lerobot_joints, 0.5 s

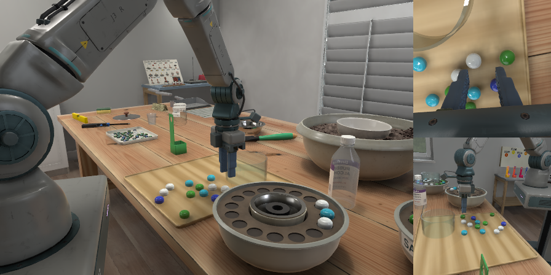R joints -31 44 8 99 -10 38 33, 483 323 76, 0 0 -100, 21 -98 0, 34. Torso joints 436. Camera 235 -447 398, 23 94 -27, 97 -25 -2
{"j1.pos": -31.4, "j2.pos": 44.0, "j3.pos": 8.2, "j4.pos": 99.1, "j5.pos": -9.7, "j6.pos": 37.5, "j7.pos": 32.9, "grip.pos": 31, "t1.pos": 436.2}

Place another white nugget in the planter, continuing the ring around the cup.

{"j1.pos": -33.8, "j2.pos": 48.5, "j3.pos": 6.7, "j4.pos": 97.4, "j5.pos": -9.0, "j6.pos": 34.4, "j7.pos": 37.2, "grip.pos": 31, "t1.pos": 436.2}
